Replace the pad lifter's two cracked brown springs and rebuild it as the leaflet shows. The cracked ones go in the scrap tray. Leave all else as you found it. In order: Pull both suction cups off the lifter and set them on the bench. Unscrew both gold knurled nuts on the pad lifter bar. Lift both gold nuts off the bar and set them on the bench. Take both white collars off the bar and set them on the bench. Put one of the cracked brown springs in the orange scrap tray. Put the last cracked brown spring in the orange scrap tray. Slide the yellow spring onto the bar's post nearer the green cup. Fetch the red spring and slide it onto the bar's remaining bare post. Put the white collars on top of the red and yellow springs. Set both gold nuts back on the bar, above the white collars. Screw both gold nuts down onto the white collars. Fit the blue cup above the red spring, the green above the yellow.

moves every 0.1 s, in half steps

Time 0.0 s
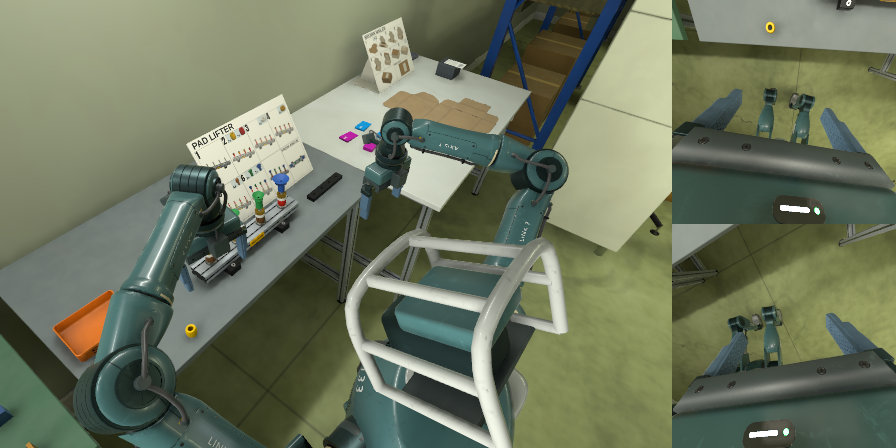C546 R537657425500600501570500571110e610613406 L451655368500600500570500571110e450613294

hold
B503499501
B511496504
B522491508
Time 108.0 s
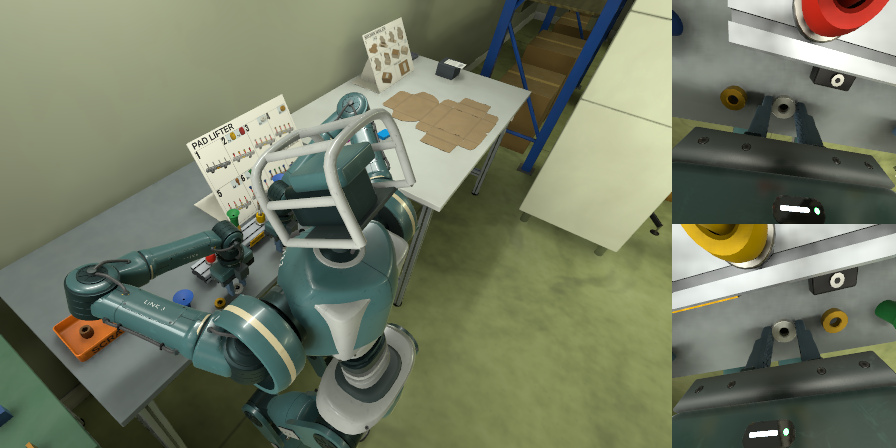C546 R474730451500600501556500583031e521632491 L445730409499600501557500582031e400655352

hold
hold
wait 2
R500482500 L498482500e502482498
R498458502 L498458500
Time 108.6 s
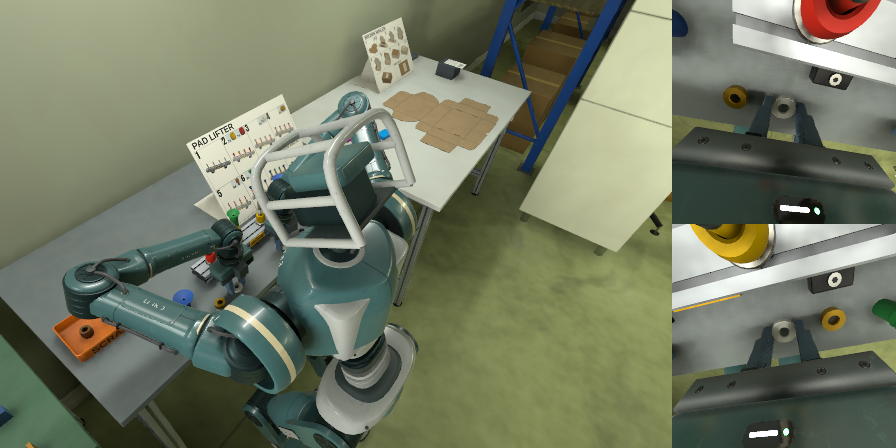C546 R474728451500600501556500583031e522632491 L445728409499600501557500582031e400654352

R495432503 L495430503
R491412505e541472494 L491412507
R484400510e540474492 L484402512
R475398516 L475398516
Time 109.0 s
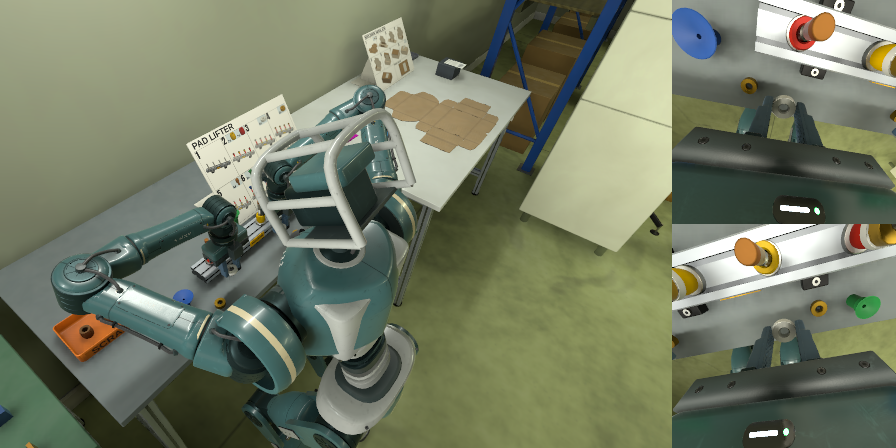C546 R471708452499600501556500583031e530626489 L442708411500600501557500582031e401645349

R466400521 L466398523
R458402526 L459402528
R453410531 L452412533e514464504
R448418535 L448420537
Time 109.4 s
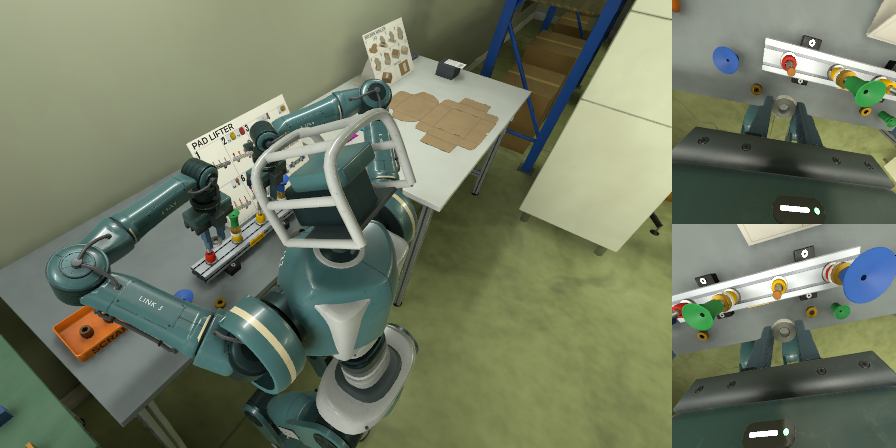C546 R462687458500600500556500583031e532620486 L433687417500600501557500582031e403637348

R450440533 L450440535
R457464528 L457464530
R473492516 L473492516
R491510507 L491508507
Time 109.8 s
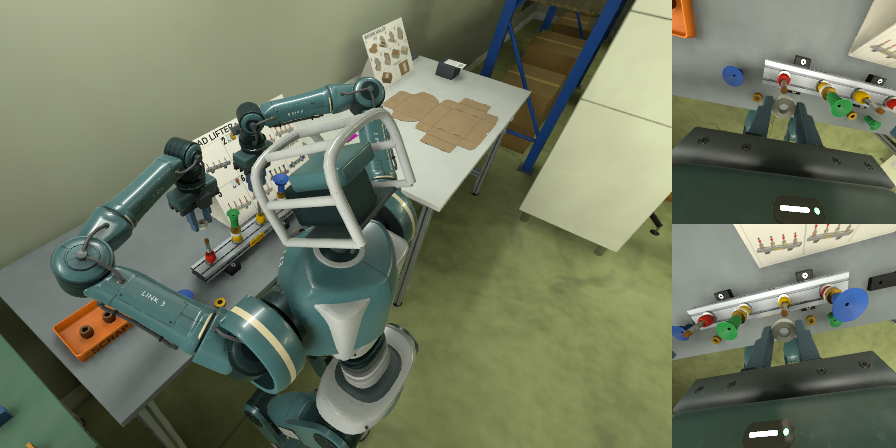C546 R454681463500600501556500583031e527618484 L425681422500600500557500582031e404635350

L500512500
R500504500
hold
hold
R500522500e497512508 L502522500
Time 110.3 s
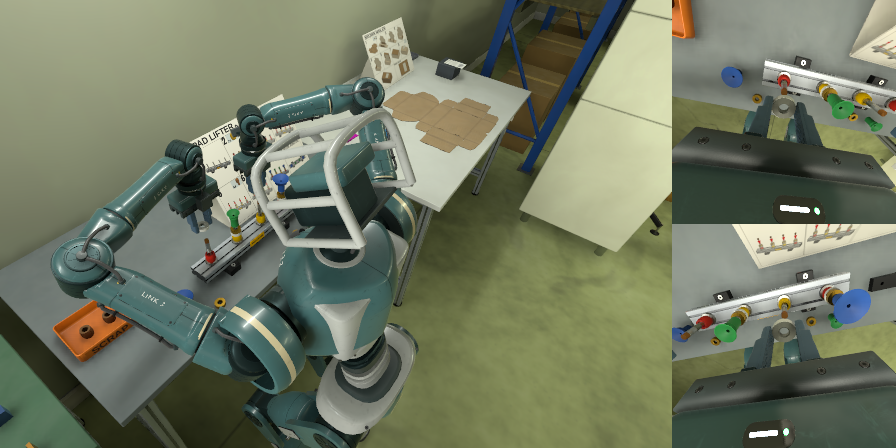C546 R454682463500600501556500583031e527618484 L426682422500600501557500582031e404635350

R500544502e494520513 L502542502
R500552502 L500550502
R500546500 L500546500
R502536498 L500536498
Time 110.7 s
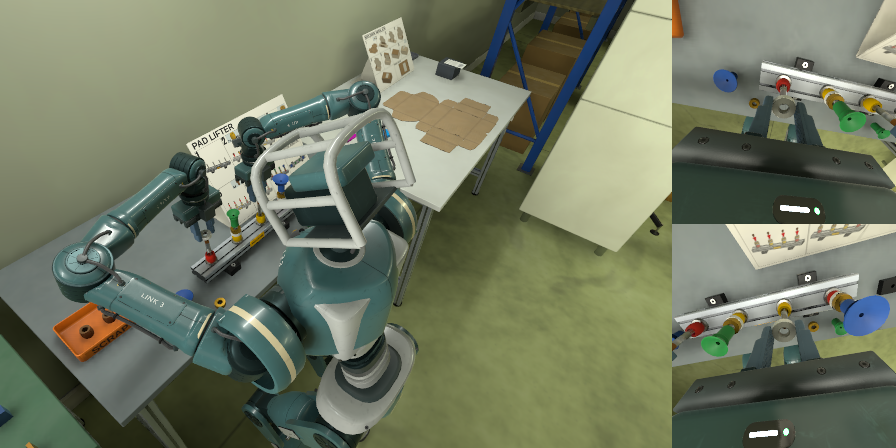C546 R454692463500600501556500583031e525622486 L426692423500600500557500582031e403640351

R502524500 L500526500
R500512502
L500504500
R500500500
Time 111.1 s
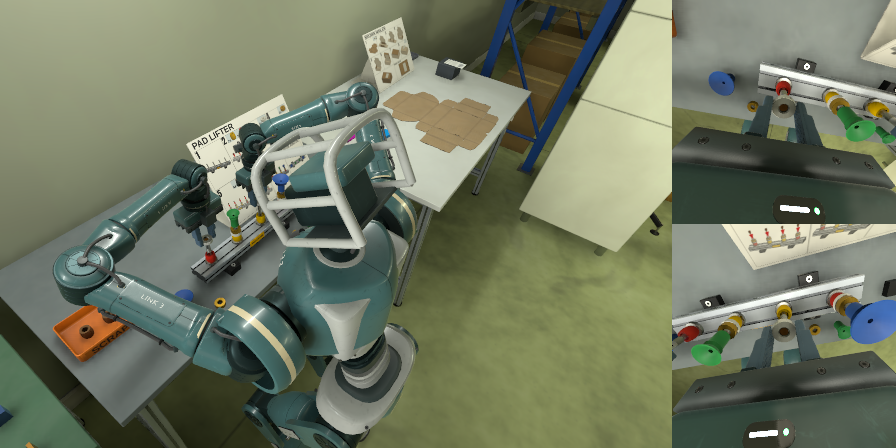C546 R455695463500600501556500583031e524623487 L426695423500600501557500582031e402641351

hold
R500502500 L500502500
R500516500 L500516500
R500534500 L500534500
R498546500 L500546500e496516501
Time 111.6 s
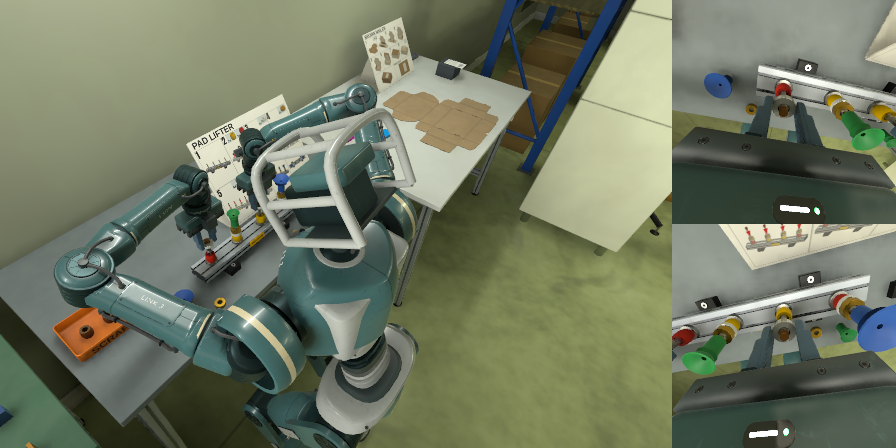C546 R455700463500600501556499583031e523624487 L426700423500600500557500582031e402643351

R498546502 L500546500e497514504
R500540500 L500540500
R500530500 L500530500
R500518500 L500516500
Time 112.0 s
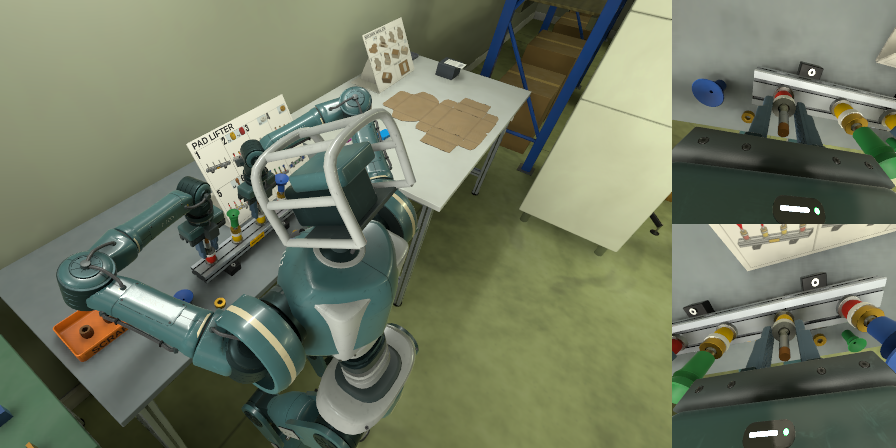C546 R454708463500600501556500583031e521627488 L426708423500600501557500582031e401646352

L500506500
hold
hold
R500504500500500500515 L500504500500500500515
hold
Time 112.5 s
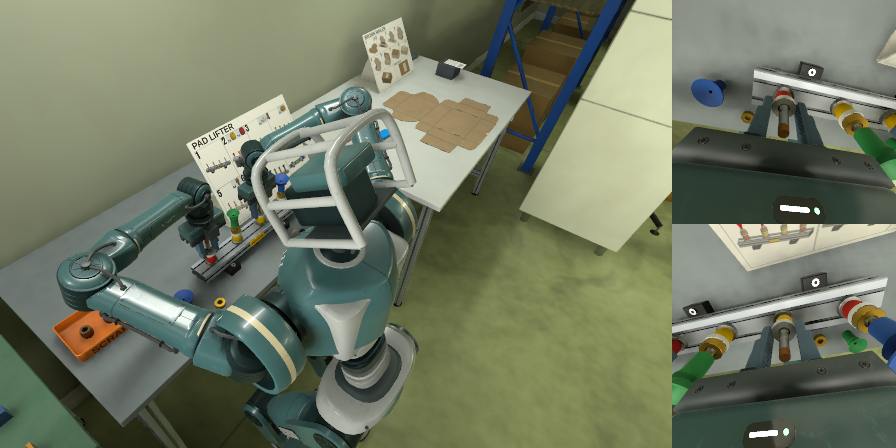C546 R454708463499600501556500583036e521627488 L426708423500600501557500582037e401647352

hold
hold
R500484500 L500484500
R500458502 L498458502
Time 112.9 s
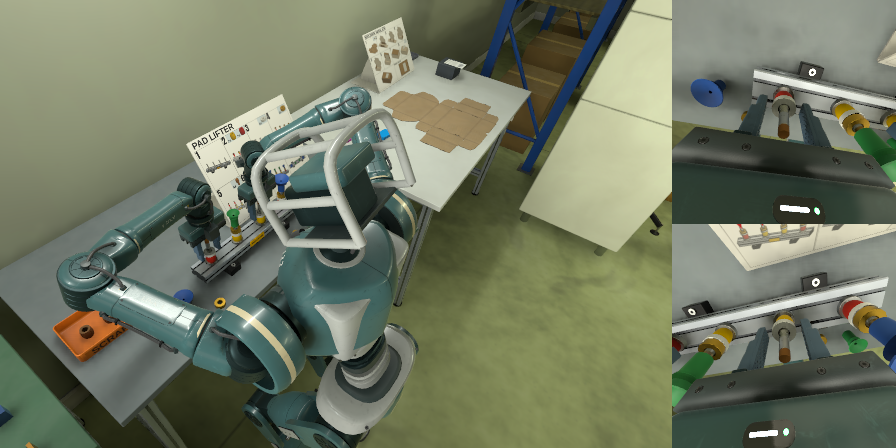C546 R454707463500600501556500583046e521627488 L426707423500600501557500582046e401646352

R500434500 L500434500
R500420500 L500420500
R516432500500510500500e529482496 L507430479498478500500
R548462501500530500500 L521460444498442500500
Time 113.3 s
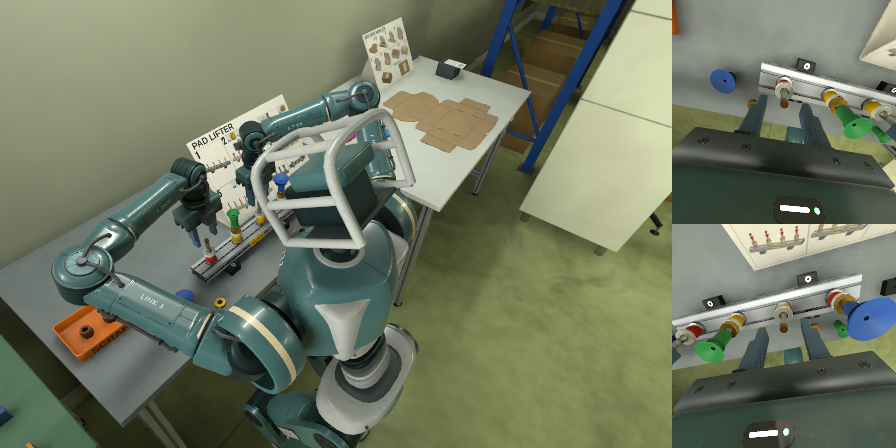C546 R455692464499600501558500581046e526622486 L426692421500600500552500586046e402639350

R573502501498544500500 L531496420500414500500e496474433
R579538500498548500500 L534530412500404500500e495486428
R573566501500548498500 L530560422500404498500e493502440
R566580502500548498500 L524582435500404498500e493514456
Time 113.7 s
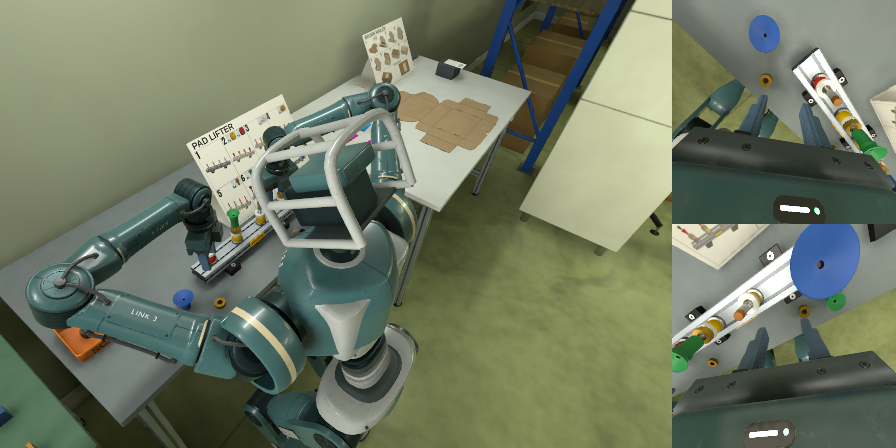C546 R471698464499600501582500557046e540623489 L433697404499600501487499599046e401636335

R559586501500546500500 L517590452498404498500e491520476
R546586501500544500500 L513592470498408498500
R532578501500540500500 L507586483498420500500
R516560500500530500500 L503568490500438500500
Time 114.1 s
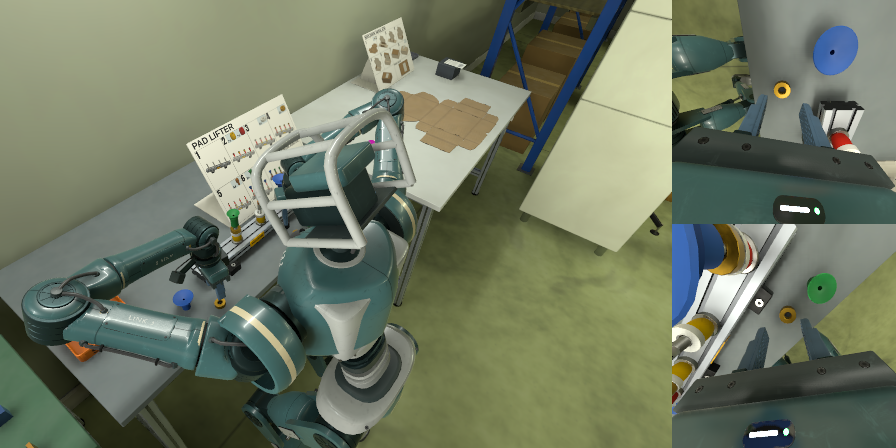C546 R482717464500600501596500527046e543629492 L435717396500600500429500570046e399642333

R508538499500518500500 L503540496500462500500
R504516501500508500500 L502518500500484500500
L500504502500496500500
hold
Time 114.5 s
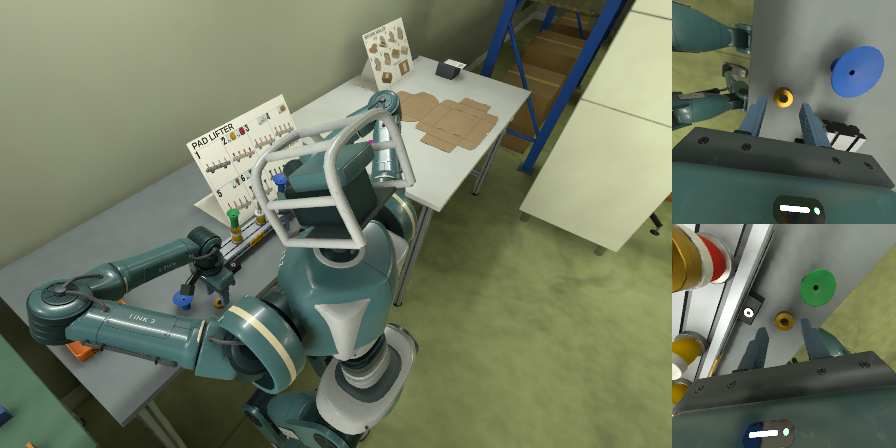C546 R483721464500600501598500519046e542630493 L436722396500600500418500557046e398644335

R498500500
hold
R500502500 L500502500
R500516500 L500516498
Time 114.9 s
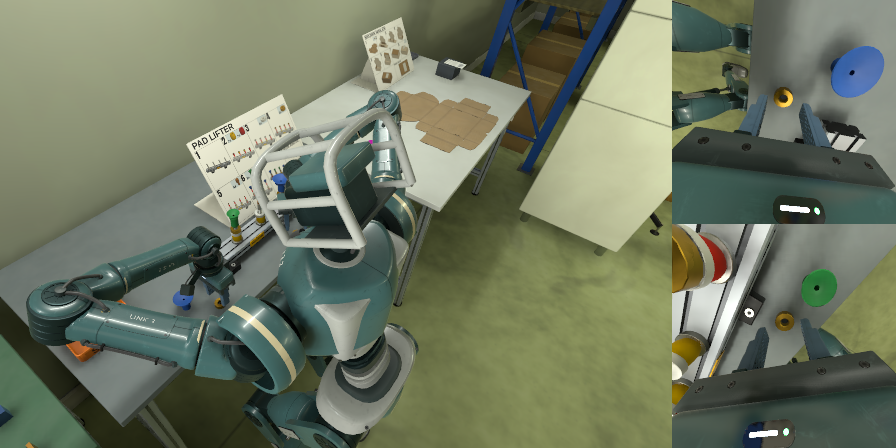C546 R482722464499600501598500519046e542630493 L436723396500600500418500557046e398644335

R500532500 L500530498
R500536500 L500534500
R500530500 L500530500
R502518500 L500518500
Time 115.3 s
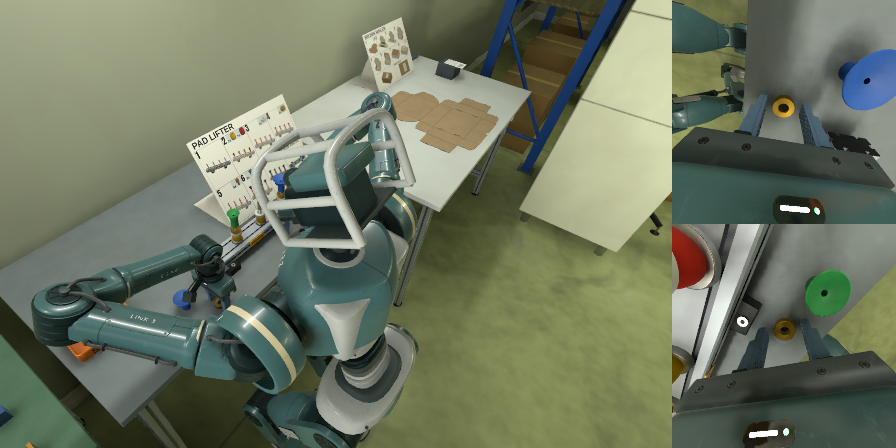C546 R482729464500600501598500519046e538632494 L436729396500600500418500557046e398648336

R500506500
hold
R500500500500500500460 L500500500500500500460
R500500500500500500460 L500500500500500500460
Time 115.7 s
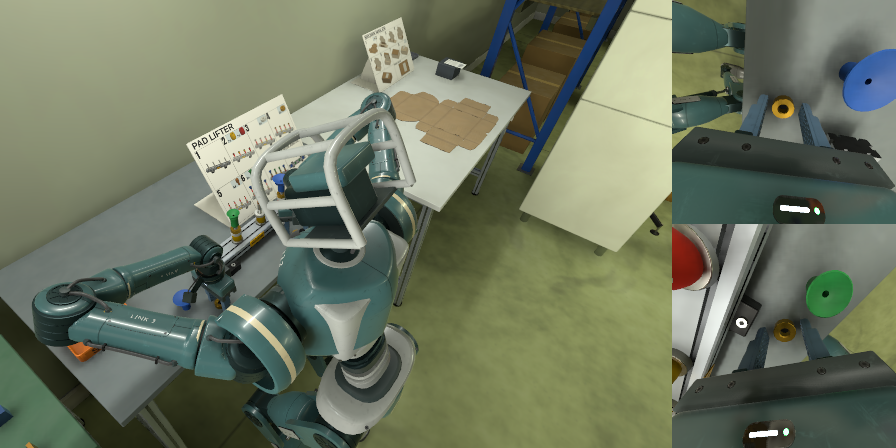C546 R482729464500600501598500519040e538633494 L436729396500600500418500557040e398649336

R500500500500500500460 L500500500500500500460
R500500500500500500464 L500500500500500500465
hold
hold
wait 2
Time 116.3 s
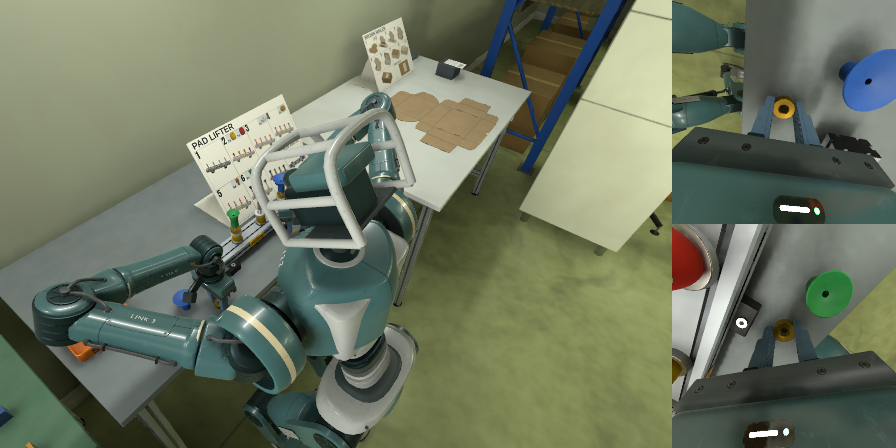C546 R482729464500600501598500519027e538633494 L436729396500600500418500557027e398649336

R500482500 L500482500e504482499
R496460499500496500500 L498460500500494500500
R482434499500472500500 L498444502500460500500
R466416499500444500500e508478489 L497438504500424500500
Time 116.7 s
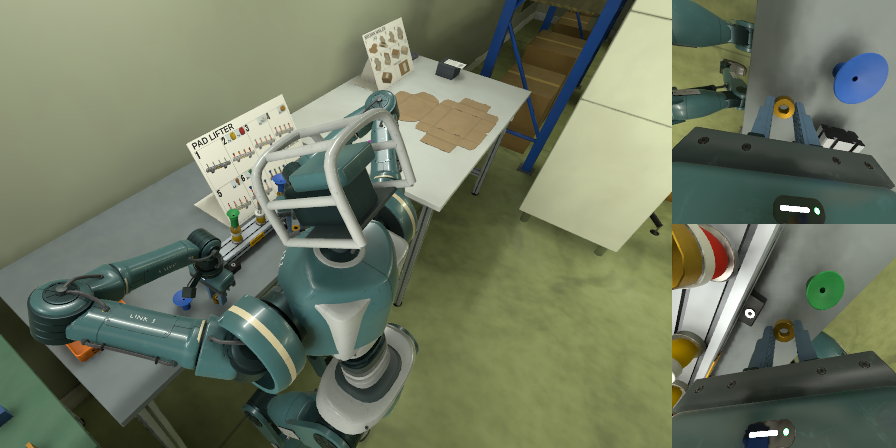C546 R481721464499600501596500527027e540630493 L435722396500600500411500546027e399644334

R454408497500430498500e496478489 L497436510500408500500
R448406498500426498500 L496436516500404500500
R444406497500424500500 L493438519500404500500
R444408497500424500500 L490438523498404500500e519454507
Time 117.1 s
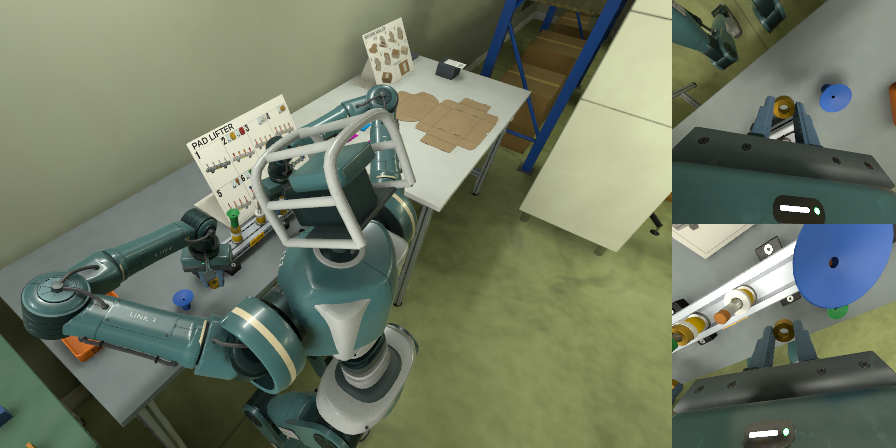C546 R470701464500600501568500573027e538624490 L434708399500600501402500478027e401636333

R442410497500424500500 L490440527498404500500e522452514
R442414497500426500500 L490442529500404500500e522456514
R448432498500436500500 L489446533500406500500e522460515
R456454497500450500500 L486446536500406500500e525460520
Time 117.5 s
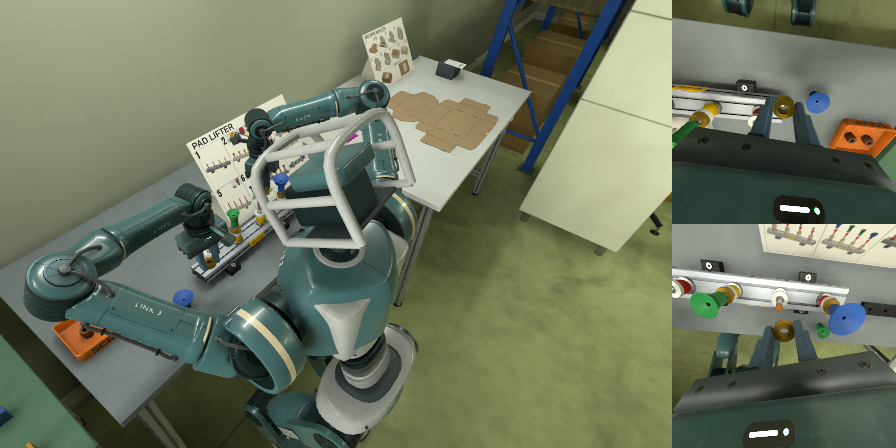C546 R458683463500600500522500598027e530621486 L432696405500600500441500419027e406626336

R474484498500472500500 L486448538500404500500
R492506501 L486450540500404500500
R500510502 L485452542500406500500
L485456546500406500500
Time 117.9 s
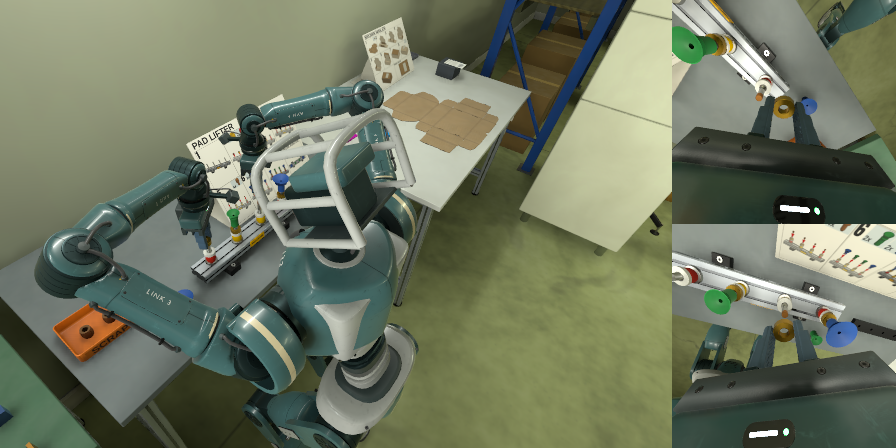C546 R455682463500600500510500600027e526621486 L429684414500600501509501400027e412618341

L483468546500410500500
L483482542500420500500
L490500525500452502500
L497510510
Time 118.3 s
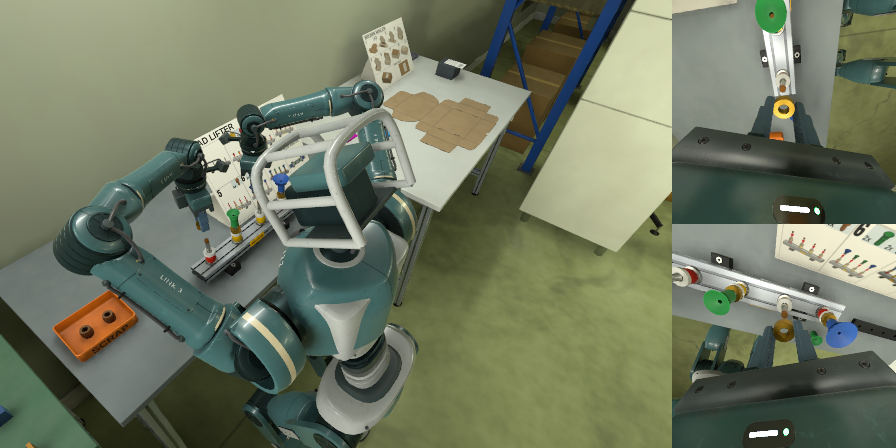C546 R455682463500600500510500600027e526621486 L426680422500600500559500419027e417614348

L500510500
hold
hold
L500498500500500498500
